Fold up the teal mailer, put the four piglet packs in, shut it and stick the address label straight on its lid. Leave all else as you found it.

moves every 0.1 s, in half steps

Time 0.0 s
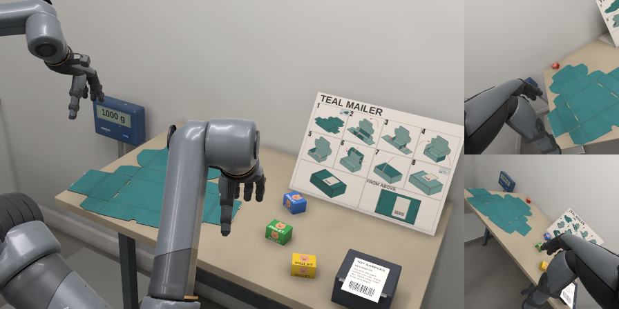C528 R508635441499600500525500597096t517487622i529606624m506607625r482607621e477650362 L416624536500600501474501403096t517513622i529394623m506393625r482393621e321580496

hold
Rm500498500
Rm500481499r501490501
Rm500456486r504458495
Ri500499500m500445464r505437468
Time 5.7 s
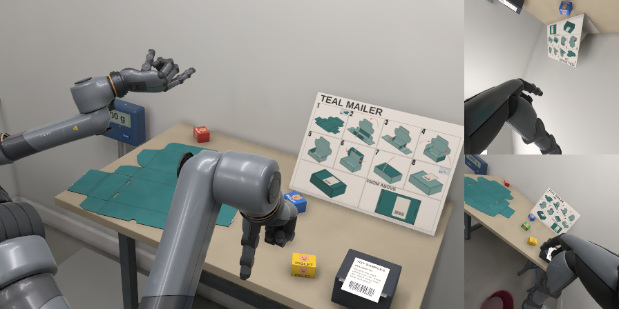C528 R520635413499600500549500587071t517487622i529605624m506544575r487540567e469650344 L463604561542464583410496543071t517513622i529395624m506456575r487460567e346653508

L380630634353472447500e480576445
L383644606361472446500e478566444
L389646576375470447500e480558445
L396642552389470453500e481550447
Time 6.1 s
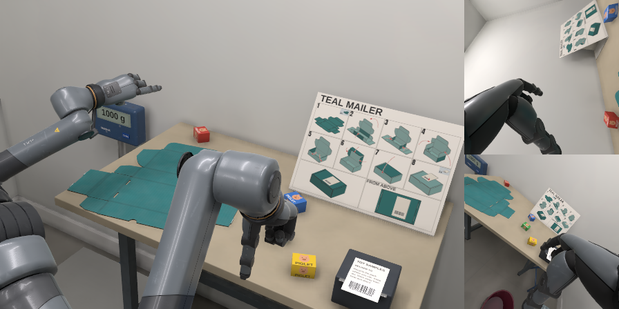C528 R520635413499600500549500587071t517487622i529605624m506544575r487540567e469650344 L438637582526543587417556497071t517513622i529395624m506456575r487460567e340667497

L403632531402470457500e480542452
L416614515416472462500e484534457
L432596505431474467500e487528464
L444576499444478475500e489520470
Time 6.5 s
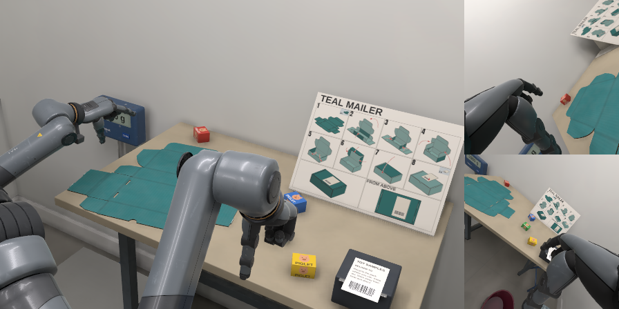C528 R520635413499600500549500587071t517487622i529605624m506544575r487540567e469650344 L421663584530579554440559447071t517513622i529395624m506456575r487460567e336674488

L458556496460484483500e492514477
L473536495473488489500e495510485
L486518497485494495500
L496504499
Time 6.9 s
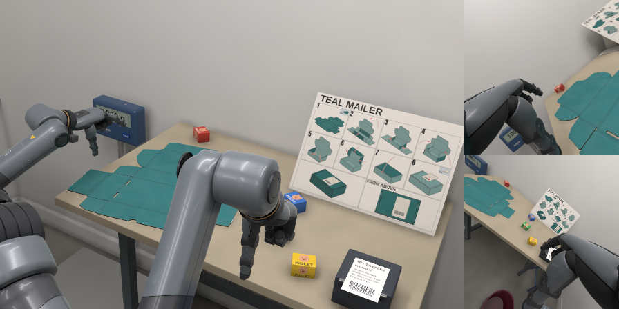C528 R520635413499600500549500587071t517487622i529605624m506544575r487540567e469650344 L416669583533585542448553433071t517513622i529395624m506456575r487460567e335677484

hold
hold
hold
R494514549506498498500t500504501i499491501e496486484 L501506502t500496501i499509501
R490530595512496493500t500510502i499485502e501484491 L502512506t500490502i499515502
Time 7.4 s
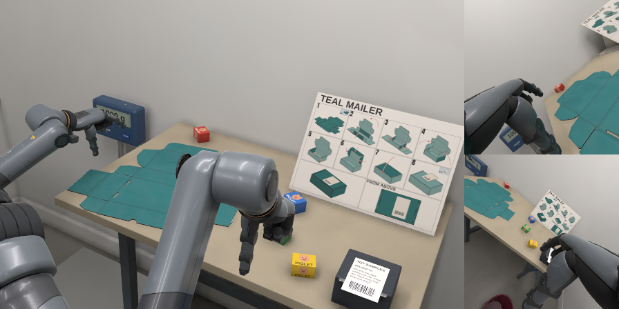C528 R519637420501600503548497588066t517489623i528599624m506544575r487540567e469648343 L417670583532585542448553433066t517510623i528401624m506456575r487460567e335677484

R488536613514496493500t500510501i499485501 L501518508t500490501i499515501
R489536617516496492500t500512500i499487500 L501518508t500488500i499513500
R488534615516496492500t500512500i499489500 L500516506t500488500i499511500
R489534612518496491500t500512500i499488500e522516537 L502514506t500488500i499512500
